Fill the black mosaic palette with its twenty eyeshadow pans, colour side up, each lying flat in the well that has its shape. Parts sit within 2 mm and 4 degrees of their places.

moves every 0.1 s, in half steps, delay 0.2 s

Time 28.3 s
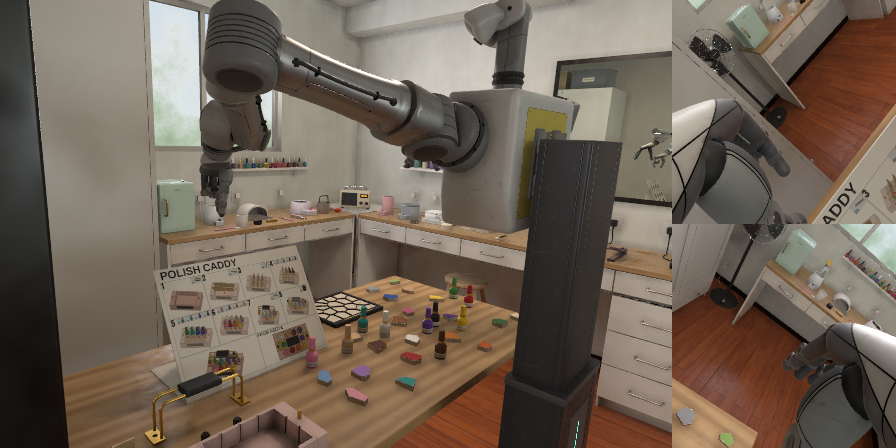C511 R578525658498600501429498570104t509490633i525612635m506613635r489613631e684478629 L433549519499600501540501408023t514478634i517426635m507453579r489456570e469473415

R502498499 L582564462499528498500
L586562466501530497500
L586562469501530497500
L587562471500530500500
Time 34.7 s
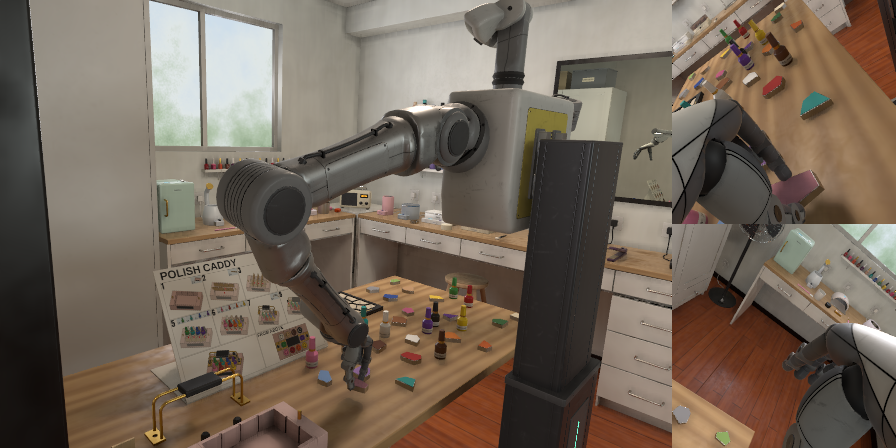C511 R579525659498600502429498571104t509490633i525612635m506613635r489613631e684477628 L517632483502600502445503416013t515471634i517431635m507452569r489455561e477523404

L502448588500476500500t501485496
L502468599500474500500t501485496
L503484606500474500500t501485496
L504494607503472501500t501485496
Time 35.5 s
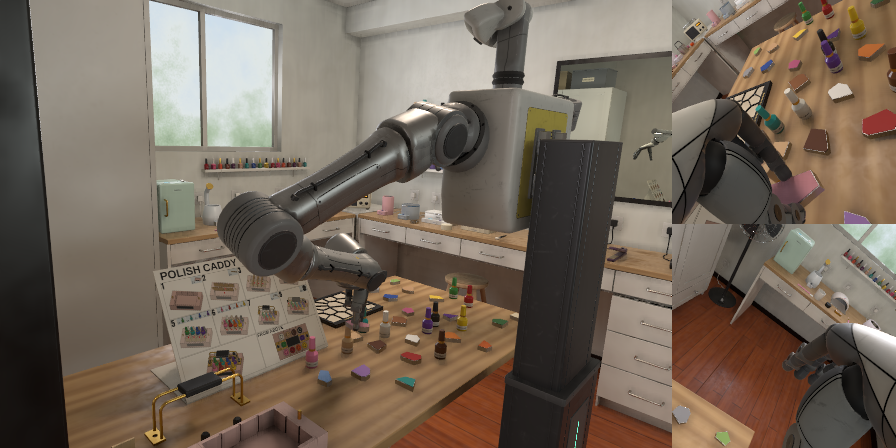C511 R579525659498600502429498571104t509490633i525612635m506613635r489613631e684477628 L519615520502600502478503402013t515471634i517431635m507452567r489453560e473541420

L503498606501478502500t501485496
L503498606501480502500t501485496
L503500606501484502500t501485496e511548608
L500498605501488502500t501485496e509534609
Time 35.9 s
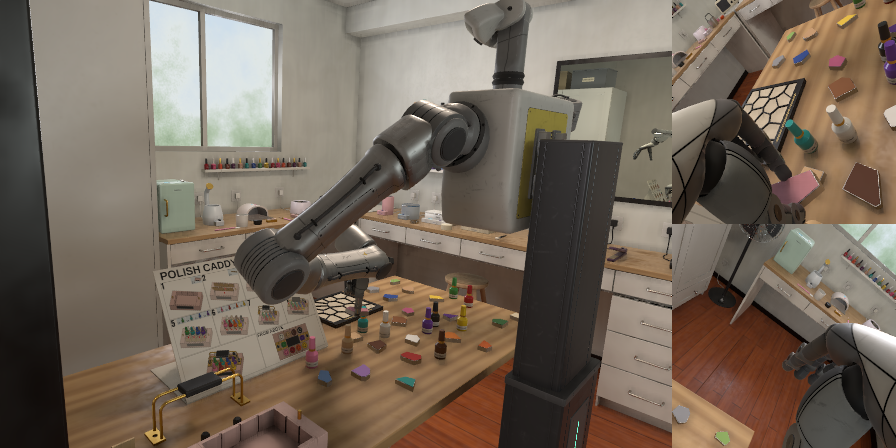C511 R579525659498600502429498571104t509490633i525612635m506613635r489613631e684477628 L520615544501600502497502400013t515471634i517431635m507452567r489453560e476559440

L498498606t501485496e506522606
L494498606503498501500t501485496e502510604
L482498605t501485496e499498598
L471498602t501485496e497488591
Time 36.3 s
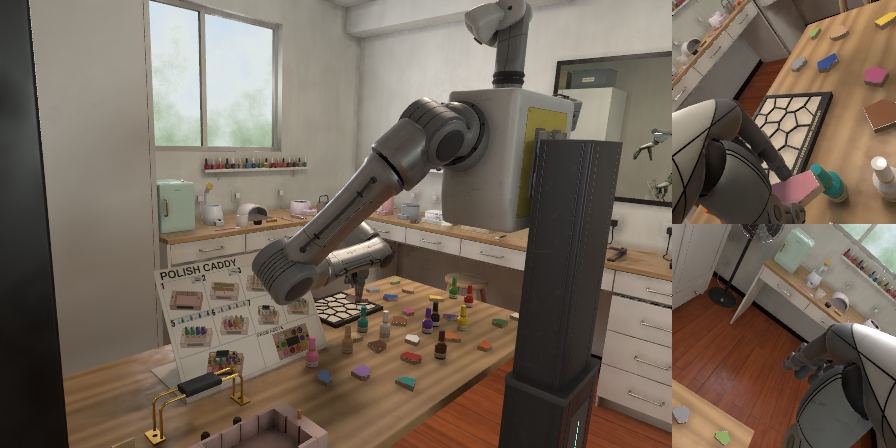C511 R579525659498600502429498571104t509490633i525612635m506613635r489613631e684477628 L521615568501600502506502400013t515471634i517431635m507452567r489453560e479567464

L457498596t501485496e493480583
L447498591t501485496
L434498584t501485496
L423502576t501485496
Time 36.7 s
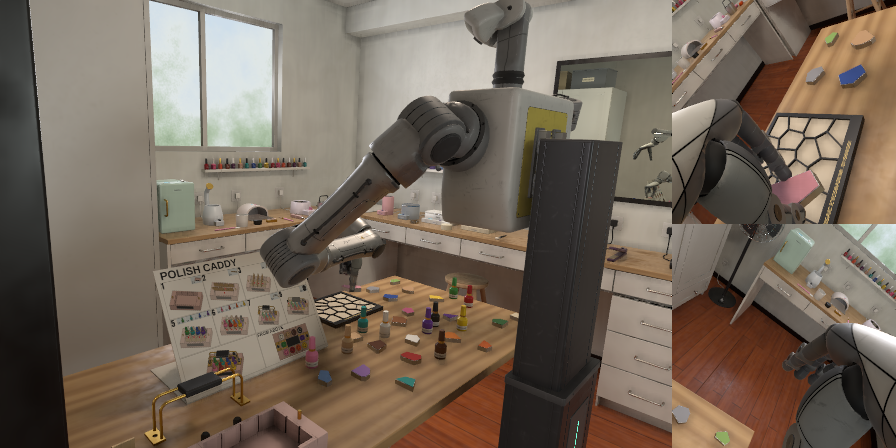C511 R579525659498600502429498571104t509490633i525612635m506613635r489613631e684477628 L516615591500600502507502400013t515471634i517431635m507452567r489453560e478565484

L421516568t501485496
L424530562t501485496
L437554548t501485496
L455572534t501485496e525506541
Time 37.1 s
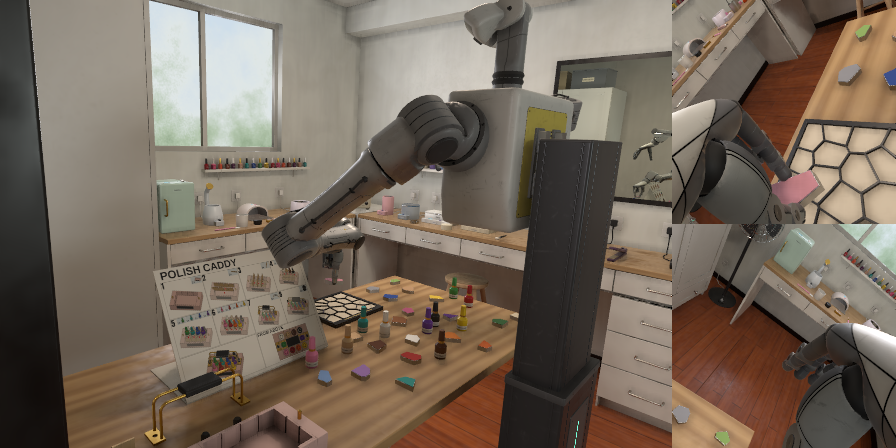C511 R579525659498600502429498571104t509490633i525612635m506613635r489613631e684477628 L501617609501600502506502400013t515471634i517431635m507452567r489453560e477559498

L473570517t500491498i501509498
L486558503t499498500
L494534494t499497499i500504499
Lt498508503i498491503m500501513r500504511
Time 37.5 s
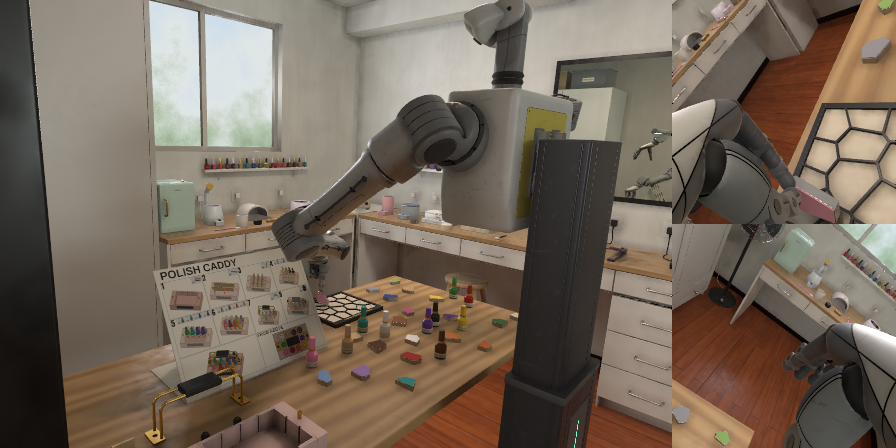C511 R579525659498600502429498571104t509490633i525612635m506613635r489613631e685477628 L492630619501600502507502400000t518458631i519443632m507452567r489453560e482559507

Lt499505503i499494503
L498500496t499503503i499496503
L499500498t500497501i500502501
Lt501495500i501505500
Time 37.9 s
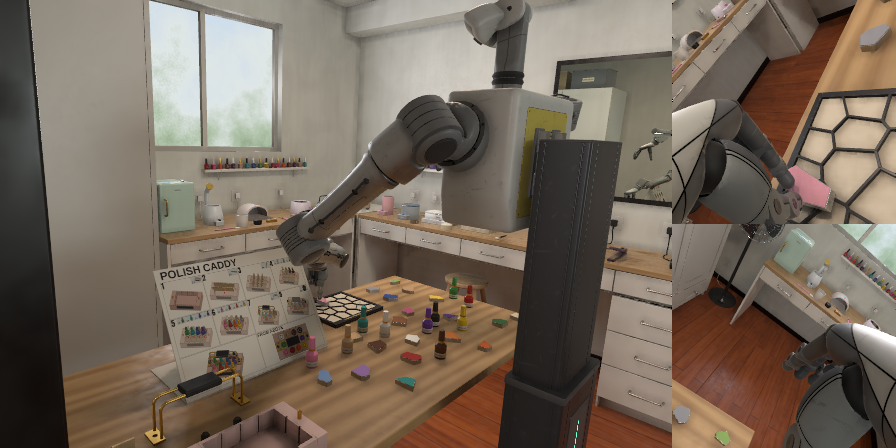C511 R579525659498600502429498571104t509490633i525612635m506613635r489613631e685477628 L491635618500600503507503400001t516463634i517438635m507453577r489457569e484561507

L501496497t501494500i501506500
L500478496t501495500i501505500
L500454496t501495500
L501428497t501494498i501508498m500500499
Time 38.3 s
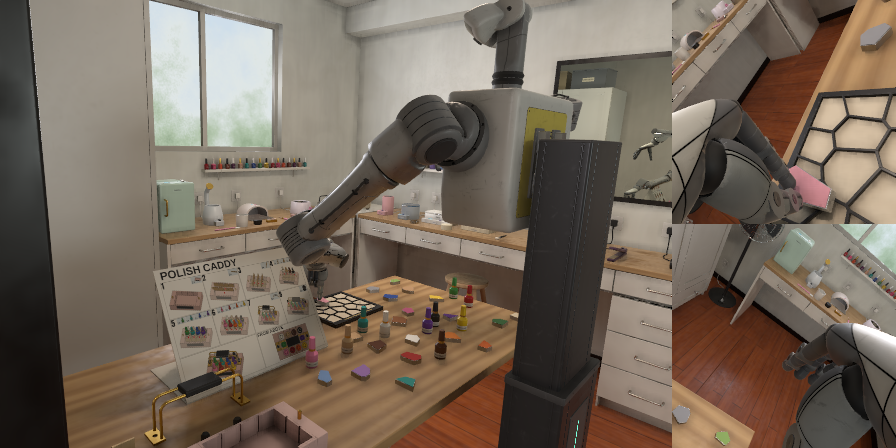C511 R579525659498600502429498571104t509490633i525612635m506613635r489613631e685477628 L491635619500600503507503400000t517458635i518442636m507453580r489457571e484561507

L499410498t501493498m500500496r500500497
L501400497t500496498i500505498
L501396497t501495498i501506498m500500497r500500497e461448503
L501392497m500500498r500499498
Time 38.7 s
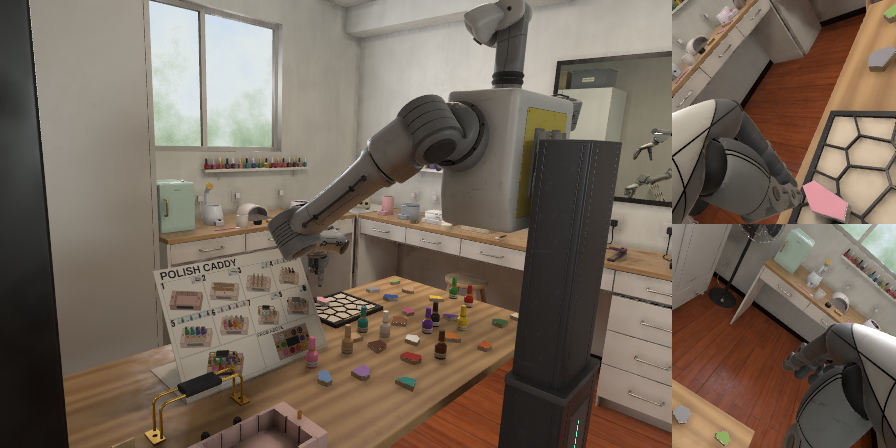C511 R579525659498600502429498571104t509490633i525612635m506613635r489613631e685477628 L491621618500600503507503400000t517456635i518444636m507453579r489457570e478556505

L501392497i501505499m500500498r500499498
L499396498r500499498
L499400498
L501418497t501495499m500500499
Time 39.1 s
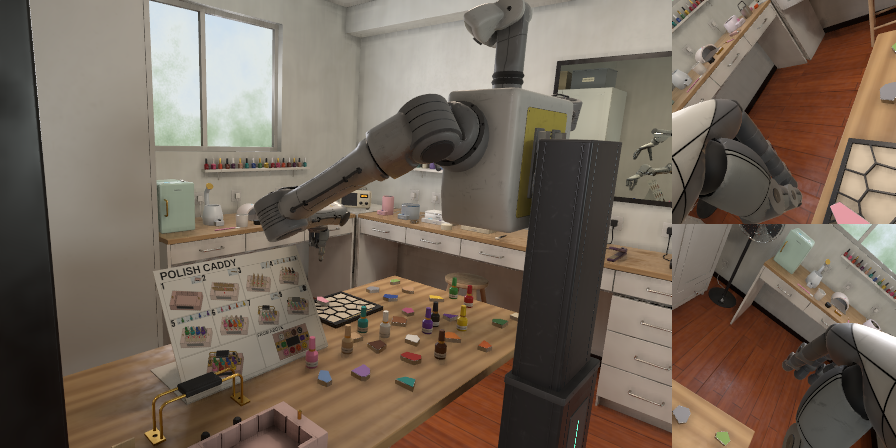C511 R579525659498600502429498571104t509490633i525612635m506613635r489613631e685477628 L491598618500600503507503400000t517456634i518444636m507452575r489456567e470546505

L501436497
L501464497t501496498i501503499
L501486497t500497499i500501500m500500501r500500501
Lm500500503r500500502
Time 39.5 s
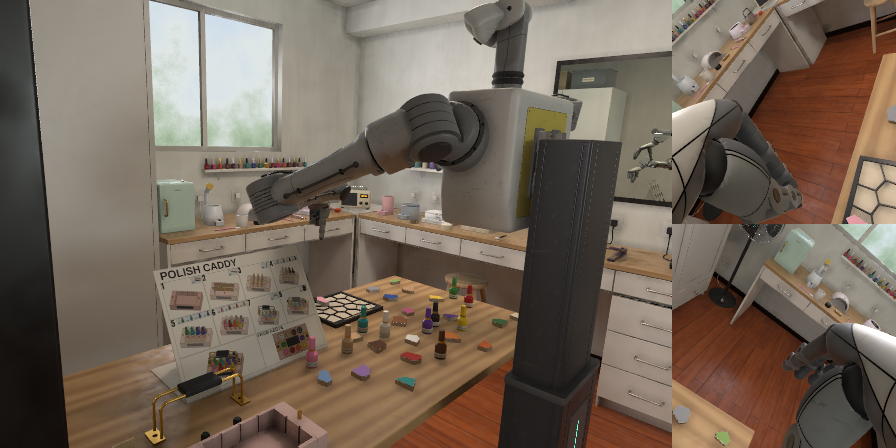C511 R579525659498600502429498571104t509490633i525612635m506613635r489613631e685477628 L491581618500600503507503400000t517457635i518445635m507453574r489456566e466537506

Lt501496499r500501503
Lt501494498i501503499m500500501r500500501
Lt501495498m500500499r500500499
Lm500500498
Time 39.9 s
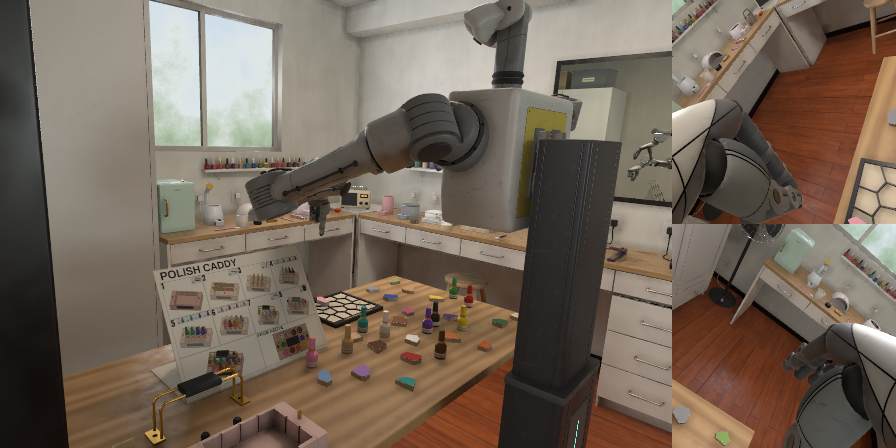C511 R579525659498600502429498571104t509490633i525612635m506613635r489613631e685477628 L491579618500600503507503400000t517458635i518445636m507453576r489456568e465536507

L500498496t501497499i500500499m500500499
Lm500500501r500500501
hold
Lm500500502
Li500499500r500500501
hold
R500500496 Lt501497499
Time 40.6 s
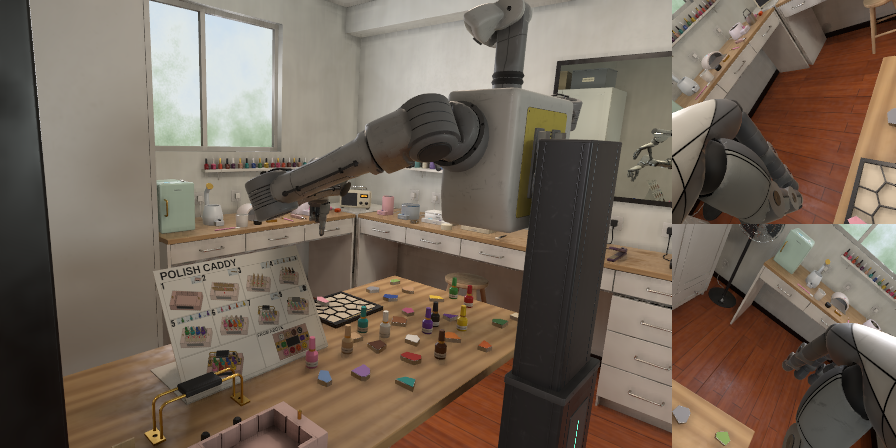C511 R579525659498600502429498571104t509490633i525612635m506613635r489613631e685477628 L491579618500600503507503400000t517459634i519446635m507453577r489456568e465536507

R500508496e496520505 L501508497e497504504
R501522497e496534505 L501524497e497518504
R501536497e496546505 L501538497e500536504
R501548497e496552505 L499546498t501496498e504546503
R501550497e496554505 L500550496e504548503
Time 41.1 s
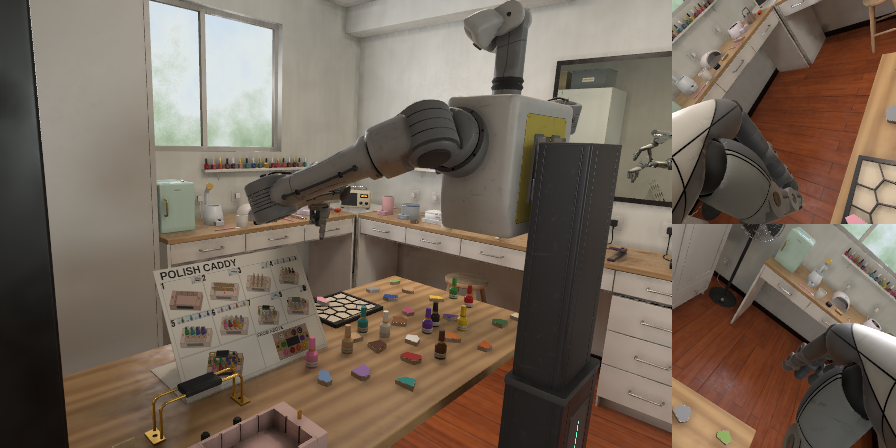C511 R579529659498600502429498571104t509490633i525612635m506613635r489613631e684479628 L491583618500600503507503400000t517459634i519446635m507453577r489456568e465538507

R502546495e496552505 L500544496i500499500m500500499r500500499e504546503
R502540495e496548505 L500540496t501495499m500500498r500500498e502542504
R502536495e496548505 L501536497e500540504
R501540497e496550505 L501540497i500499500m500500498r500500498e502542504
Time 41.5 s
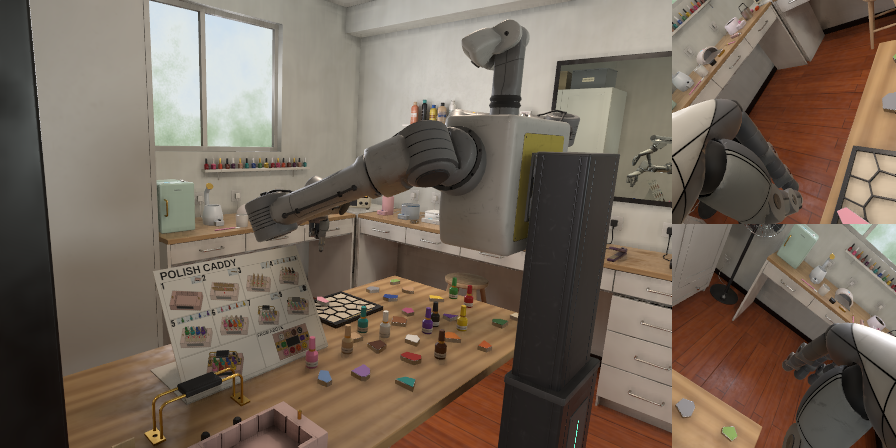C511 R579540659498600502429498571104t509490633i525612635m506613635r489613631e685489628 L491594618500600503507503400000t517459634i519447635m507453576r489456568e465548506

R501540497e496550505 L501542497e502542504
R501538497e496550505 L501540497t501496498e502540504
R501536497e496548505 L501536497e502540504
R501530497e496546505 L500528496e500536504
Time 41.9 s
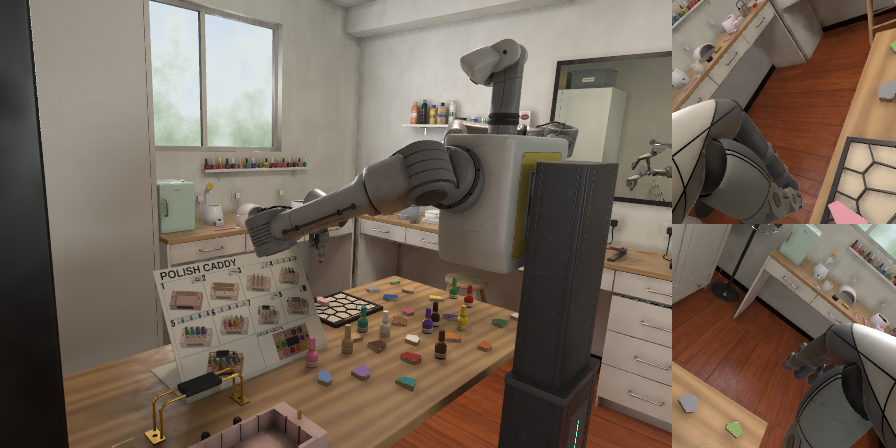C511 R579549659498600502429498571104t509490633i525612635m506613635r489613631e685498628 L491603618500600503507503400000t517459634i519446635m507453574r489456566e465558507

R500518496e496536505 L500516496e497524504
R502504495e497520504
Re496510505 L501498497
hold
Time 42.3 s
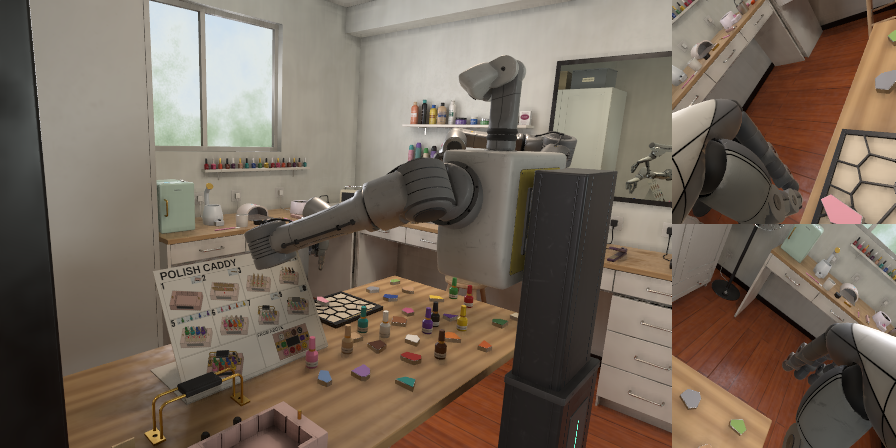C511 R579555659498600502429498571104t509490633i525612635m506613635r489613631e684506628 L491609618500600503507503400000t517459634i519447635m507453574r489456565e465565507

Li500498500
Lt501496499i500498500
Rm500499500 Li500498500
Ri498500500m499487501r500493501 Li500498500
Ri495500500m499454486r499465497 Li500498500
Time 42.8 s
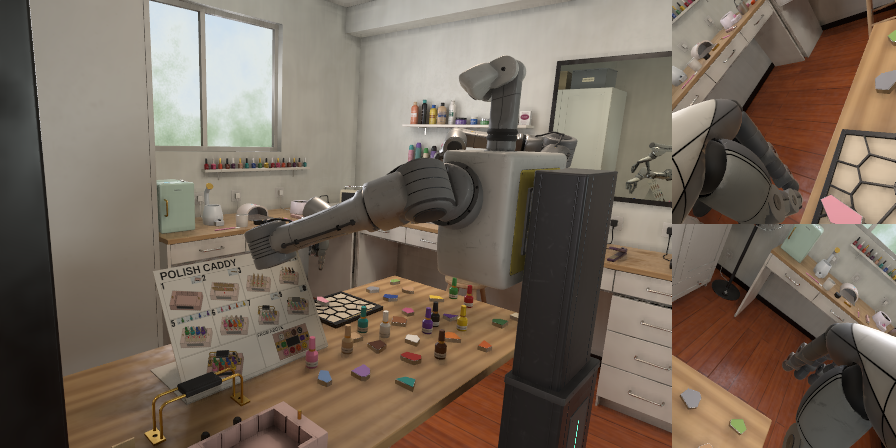C511 R579555659498600502429498571104t509490633i525612635m506613635r489613631e685507628 L491609618500600503507503400000t517459634i519447635m507453574r489456565e465565507

Ri493500499m499443464r499436471 Li500498500
Ri494500499m501455452r500444448 Li500498500
Ri498501500m501481465r500471447 Li500498500
Ri498501500m501495485r501494473 Li500498500
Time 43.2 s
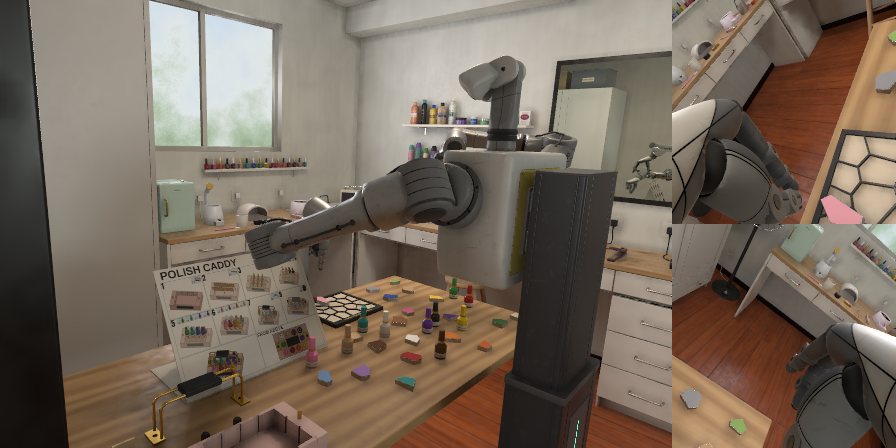C511 R579555659498600502429498571079t509490633i519612635m505558610r489558615e685507628 L491609618500600503507503400000t517459634i519447635m507453574r489456565e465565507

Rm500498492 Li500498500
Rm500499494r501500496 Li500498500
Lt501497499i500498500
R492504493t501505501i500497501 L499490494
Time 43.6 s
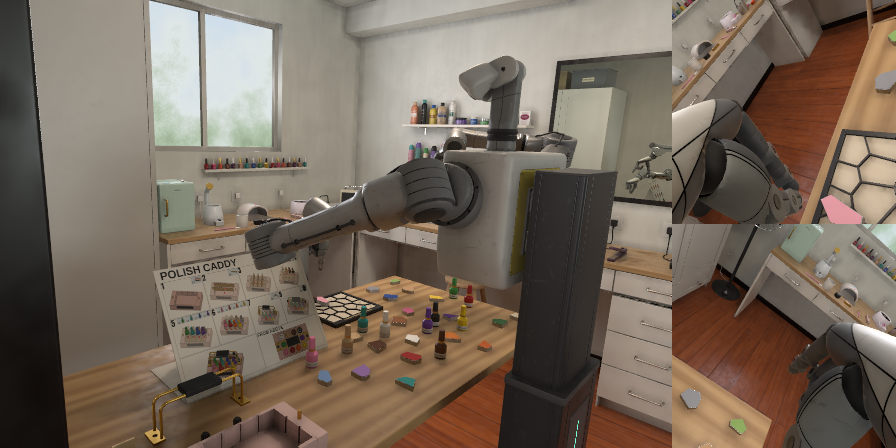C511 R579555659498600502429498571074t509490633i516613634m506547583r489543575e685507628 L491609618500600503507503400000t517459634i520447635m507453574r489456565e465565507

R475516484500504500500t501508501i500493502 L494470485
R457530476500510500500t502511500i500490501 L488446474
R442540468500516500500t502510500i500490500 L484428466
R430548463502524499500t502510500i500490500 L481416460
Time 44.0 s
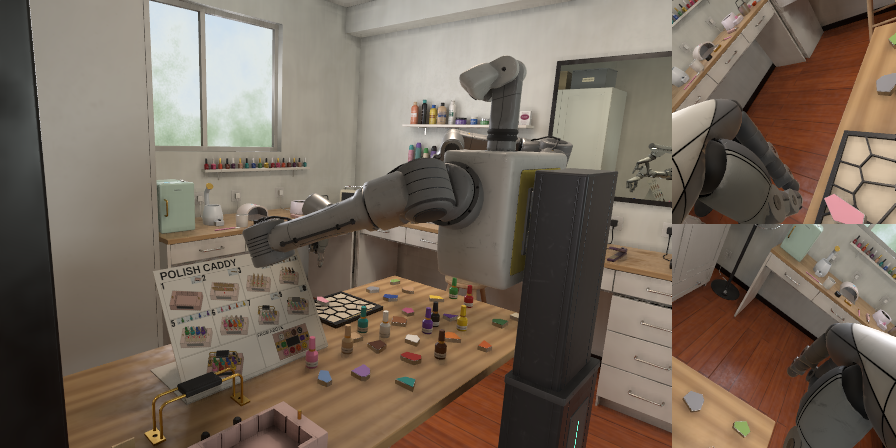C511 R576557657498600501431498572064t510497634i516607636m506547580r490543571e682510630 L490604616500600503507503400000t517460634i520447635m507453574r489456565e464564506

R422552458502532499500t502509500i500491500 L481406456
R419554456502540499500t502510500i500490500 L479404452
R419552456502544499500t502510500i500490500 L478406448
R421552456502546499500t502510500i500490500 L474414439e474436457
